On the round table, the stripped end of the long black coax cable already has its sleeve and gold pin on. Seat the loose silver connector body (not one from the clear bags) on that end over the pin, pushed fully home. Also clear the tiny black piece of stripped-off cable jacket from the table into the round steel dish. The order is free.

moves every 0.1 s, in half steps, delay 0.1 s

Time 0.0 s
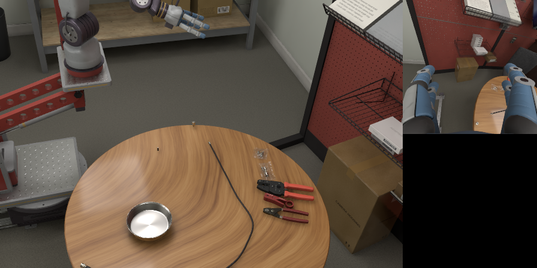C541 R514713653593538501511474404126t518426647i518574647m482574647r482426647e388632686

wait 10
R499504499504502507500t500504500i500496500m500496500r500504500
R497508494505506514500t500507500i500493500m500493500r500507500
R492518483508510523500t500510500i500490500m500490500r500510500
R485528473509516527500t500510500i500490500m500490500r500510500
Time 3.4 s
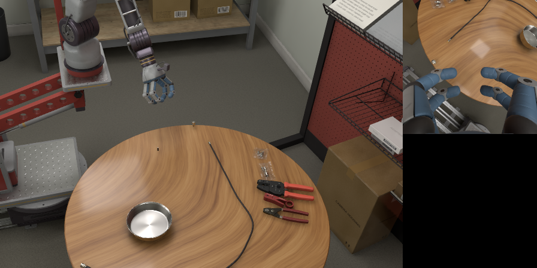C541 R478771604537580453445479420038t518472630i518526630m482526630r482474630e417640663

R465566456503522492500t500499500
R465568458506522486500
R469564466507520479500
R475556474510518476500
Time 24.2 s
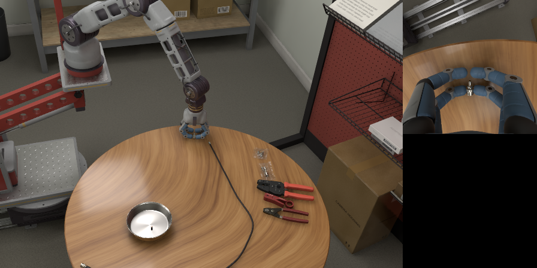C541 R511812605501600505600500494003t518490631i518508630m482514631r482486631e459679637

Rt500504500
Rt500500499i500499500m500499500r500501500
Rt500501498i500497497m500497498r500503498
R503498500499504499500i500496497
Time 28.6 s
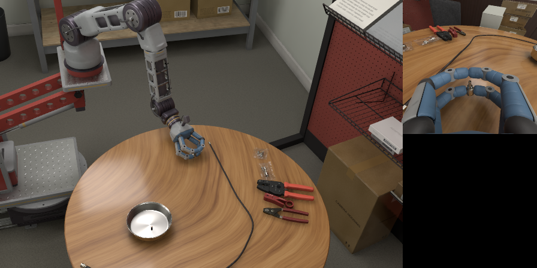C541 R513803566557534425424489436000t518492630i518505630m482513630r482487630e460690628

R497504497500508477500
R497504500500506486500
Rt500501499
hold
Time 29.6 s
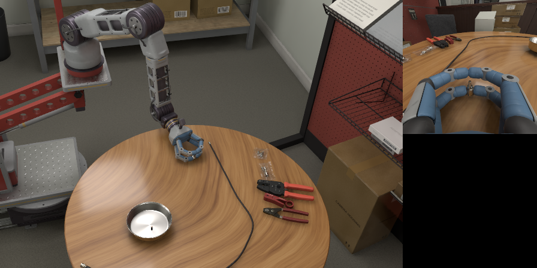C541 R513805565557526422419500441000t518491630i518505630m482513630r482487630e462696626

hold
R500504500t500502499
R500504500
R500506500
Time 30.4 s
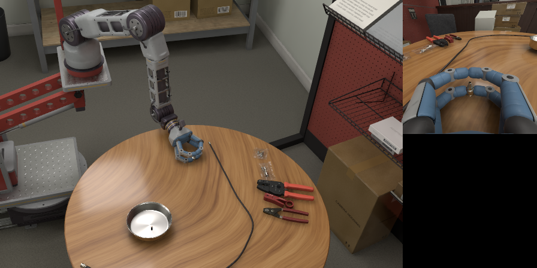C541 R513806565557526422419500441000t518492630i518505630m482513630r482487630e463697626

hold
hold
hold
hold
R501500499t500499500i500501499m500499500r500501500
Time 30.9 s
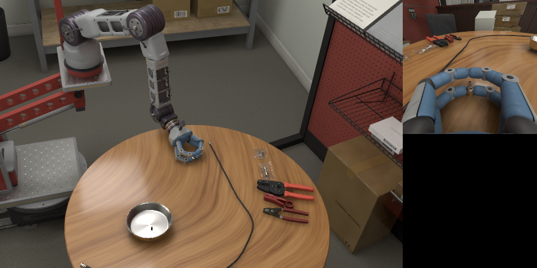C541 R513806565557526422419500441000t518492630i518505630m482513630r482487630e463697626

Rt500493500i500509500m500504500r500497500
Rt500488501i500515500m500508500r500493500
Rt500489501i500515501r500492501
Rm500506501r500494501
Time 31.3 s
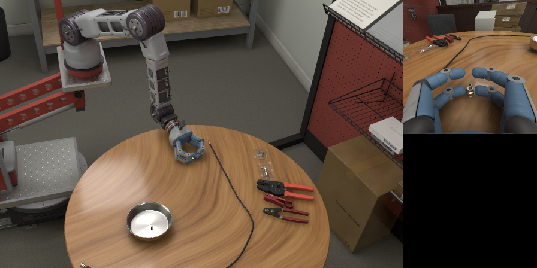C541 R513806565557526422419500441020t518481631i518517630m482519630r482482630e463697626

Rt500497500
hold
hold
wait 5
R496490501508500500500t500499500i500501500m500501500r500498500
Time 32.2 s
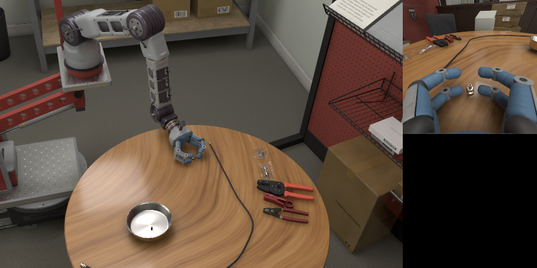C541 R513806565557526422419500441027t518478631i518521631m482522631r482479631e463697626

R496478501517500503500i500502500
R496464504527500505500t500499500
R501460507535500505500
R503458511540500506500
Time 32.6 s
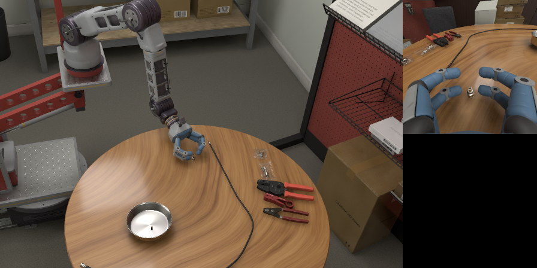C541 R512801566557537426419506441030t518478631i518523631m482523631r482477631e459689627

R507462513541500508500
R515468516539500509500
R521474516541500511500
R528482520541498513500
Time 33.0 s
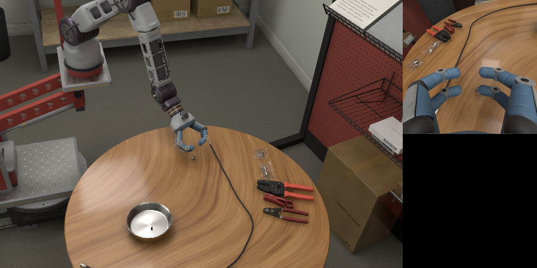C541 R514795569554559440419518445030t518477631i518523631m482523631r482477631e451674632

R531488520539500515500
R535496522537500518500
R535500522535500519500
R535506522535498522500
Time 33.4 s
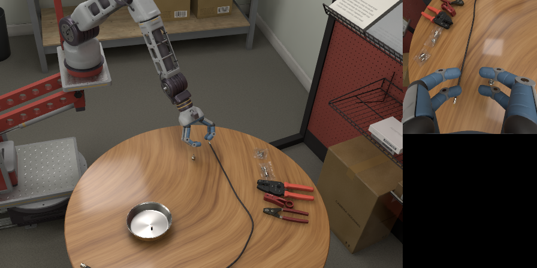C541 R520793573547578458416523450030t518477631i518523631m482523631r482477631e448669636

R536512523535500525500
R535520522532502527500
R531522520529502527500
R527528516528502529500
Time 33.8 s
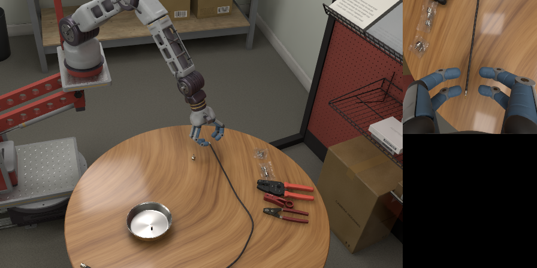C541 R527797579530593479412518456030t518477631i518523631m482523631r482477631e454675635

R522532514526504530500
R518536510525506532500
R513534507521506530500
R507530504515506524500
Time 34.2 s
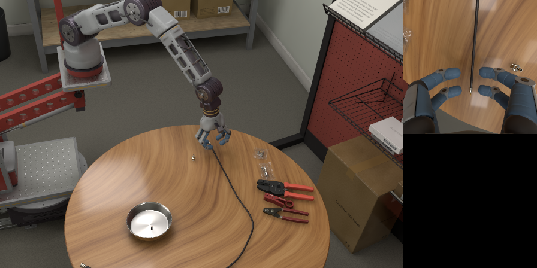C541 R530803581511599494408508461030t518477631i518523631m482523631r482477631e460685632

R501522501510504519500
hold
R500504500
R500500500500500500500
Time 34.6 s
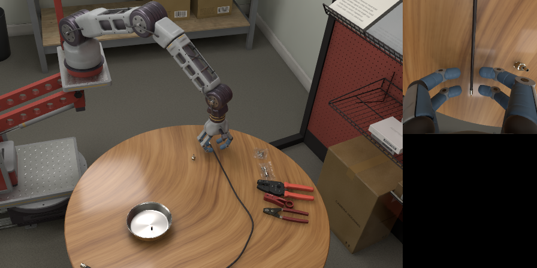C541 R530807581500600499407500464030t518477631i518523631m482523631r482477631e465696630

hold
hold
Rt500502500i500498500m500498500r500502500
R500504500500502500500t500506500i500495500m500495500r500505500
R497508500500504500500i500495500m500495500r500505500
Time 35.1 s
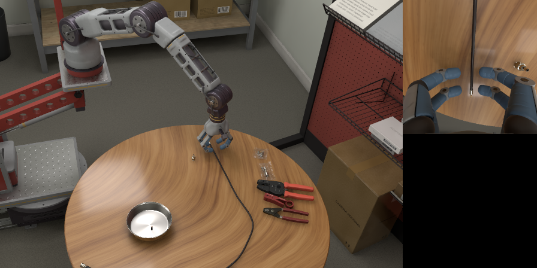C541 R531807581500600499407500464028t518478631i518523631m482522631r482478631e465696630

R497510500500504500500i500495500m500495500r500505500
R497508500500504500500t500502500i500496500r500504500
R497510500500504500500t500498499i500498499m500498499r500502499
R497510500500504500500t500501498i500494497m500494497r500506497
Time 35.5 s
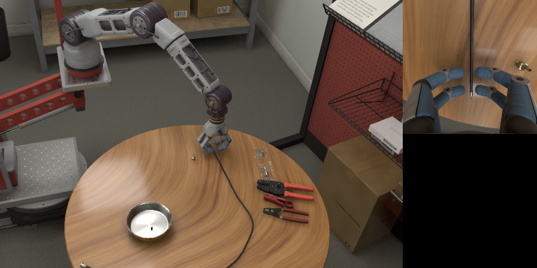C541 R530809581500600499406500467018t518484631i518517631m482517631r482483631e465697629

R497510500t500501500i500499500m500499500r500501500
R497510500500502500500t500502500i500497499m500497499r500503499
R497510500t500504498i500493497m500494497r500507497
R497510500500502500500t500500501i500501501m500502501r500499501
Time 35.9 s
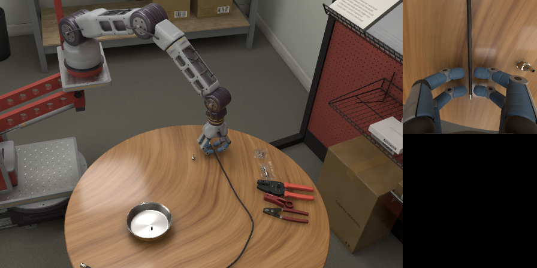C541 R530811581500600499405500468014t518484630i518514630m482513630r482486630e465697629

R500510500
R500510500
R500508500m500502501
R500500500
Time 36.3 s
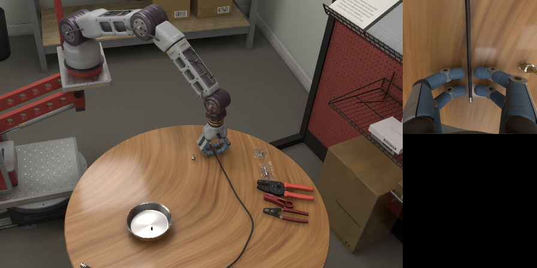C541 R529812581500600499405500469014t518485631i518515630m482515630r482485630e466698629

Rr500498500
Ri500501500
Rr500499500
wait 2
Rt500501500i500499500m500499500r500501500
Rt500505500i500496500m500496500r500504500
Ri500495500m500495500r500505500
Rt500504500i500495500m500495500r500505500
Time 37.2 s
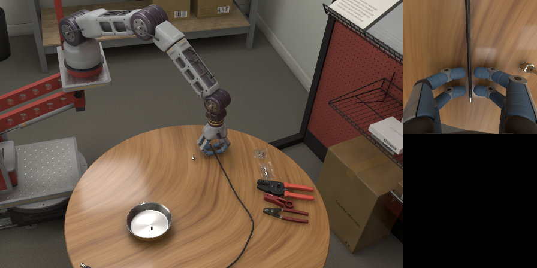C541 R529812581500600499405500469010t518487631i518513630m482513630r482486630e466698629

Rt500503500i500495500m500495500r500505500
Rt500503500i500495500m500495500r500505500
Rt500503500i500495500m500495500r500505500
Rt500504500i500495500m500501500r500499500
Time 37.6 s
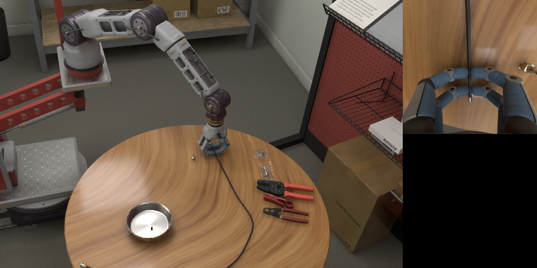C541 R529812581500600499405500469003t518491631i518509631m482508631r482491631e466698629

Rt500505499i500494499m500501499r500499499
Rt500501499i500497499m500498499r500502499
Rt500503497i500494496m500494497r500506497
Rt500504496i500493495m500492497r500508497
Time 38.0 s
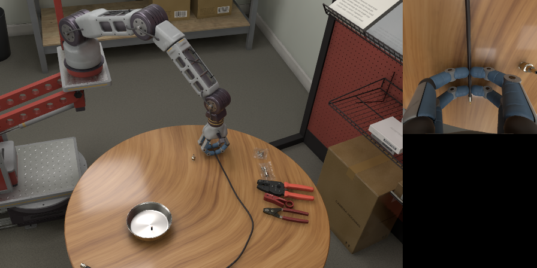C541 R529812581500600499405500469002t518491632i518509632m482508631r482491631e466698629

Rr500507497
Rt500504497
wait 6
R500500500
R500496500
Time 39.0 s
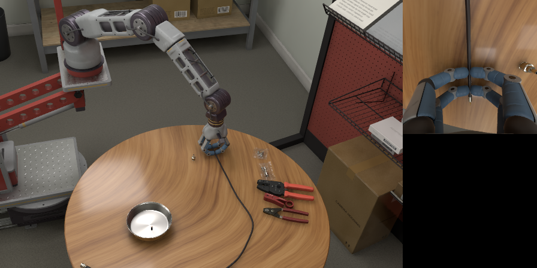C541 R529812581500600500405500469002t518491631i518508631m482508631r482491630e466698629

R500492500
R500490500
R500492500
hold
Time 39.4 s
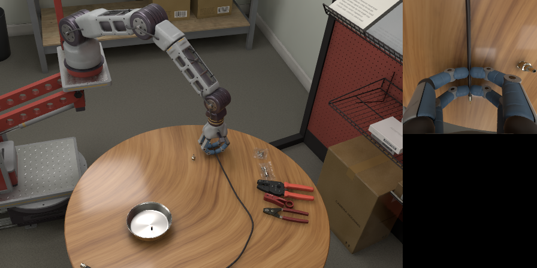C541 R529811581500600499405500469001t518491631i518508631m482508631r482491631e465697629

hold
hold
hold
hold
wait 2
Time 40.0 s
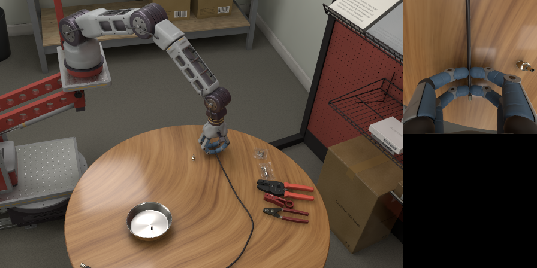C541 R529810581500600499405500469001t518491631i518508631m482508631r482491631e465697629

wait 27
R500496500
R500490500t500510493i500485490m500485490r500515490
R500484500t500518486i500474479m500474479r500526479
R500484500t500523480i500468469m500468469r500532469
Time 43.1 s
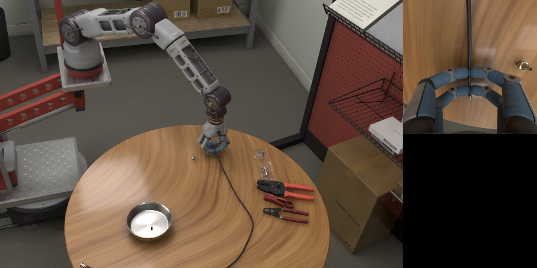C541 R529809581500600499405500469001t518491631i518508631m482507631r482491631e465697629

R500490500i500467469m500468469r500533469
R500496500t500522481i500467469m500468469r500534469
Ri500466468m500467468r500534468
Rt500523480i500466467m500467467r500535467
Rm500466467
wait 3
Ri500465466
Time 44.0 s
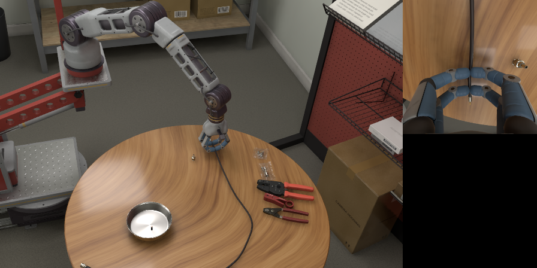C541 R529807581500600499405500469000t518493630i518508631m482507631r482491631e465695630

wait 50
R500496500
R499482499497500494500
R497466494495498489500
R495458489488496479500
R490460484482494473500
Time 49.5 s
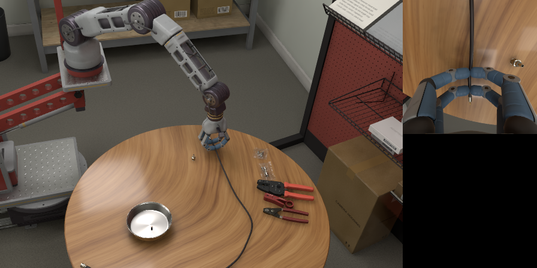C541 R529804581504600498405503469000t518493630i518508631m482507631r482492631e463691630

R486460483478496469500
R485464481475496468500
R483468480472496468500t500523479
R482472479472496471500
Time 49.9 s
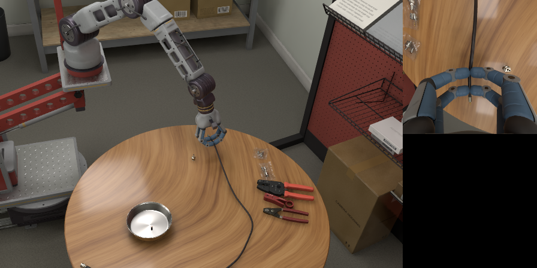C541 R528796577524596484408517464000t518493630i518508631m482507631r482492631e455678633

R479476478471498473500
R481480480471498476500
R479484481471500478500
R480486483471500481500
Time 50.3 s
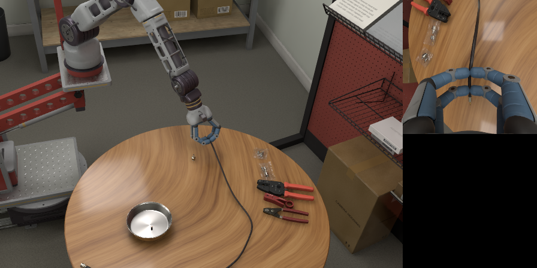C541 R524791573542584467413526457000t518493631i518508631m482507631r482492631e448669635

R480488486471498481500
R480488486468498481500
R479488484465500481500
R478492486462502484500
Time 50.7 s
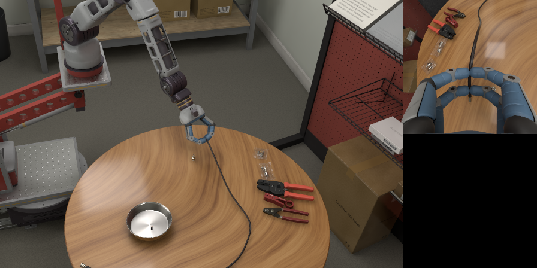C541 R521788569553569451418528451000t518493631i518508631m482507631r482492631e446667636

R479494487461502485500
R480498491461500488500
R482500493461500488500
R483502494461502488500
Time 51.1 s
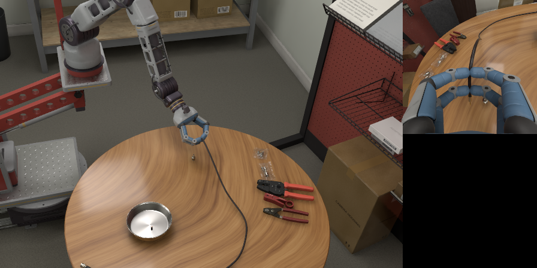C541 R517786566559548435420523445000t518493631i518508631m482507631r482492631e449671634

R483504497459502489500
R483506500459502492500
R487508501459504492500
R490510504461504491500
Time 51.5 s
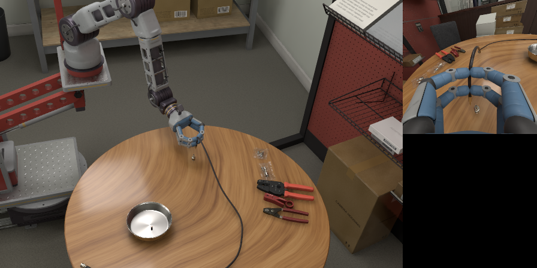C541 R513786565560522423421510440000t518493631i518508631m482507631r482492631e456683629

R494512508465502492500
R494510508473502495500
R498506507483500497500
R499502504492500497500
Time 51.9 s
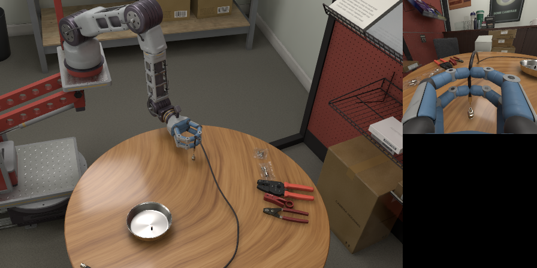C541 R511787566560504420420501440000t518493631i518508631m482507631r482492631e461692627

hold
hold
hold
hold
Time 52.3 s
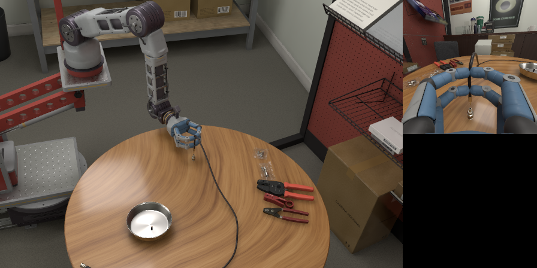C541 R511787567560500420420500440000t518493631i518508631m482507631r482492631e462694627

hold
hold
hold
hold
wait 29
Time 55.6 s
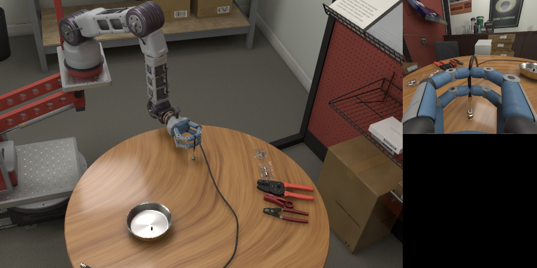C541 R511787567560500420420500440000t518493631i518508631m482507631r482492631e462694627

hold
hold
hold
hold
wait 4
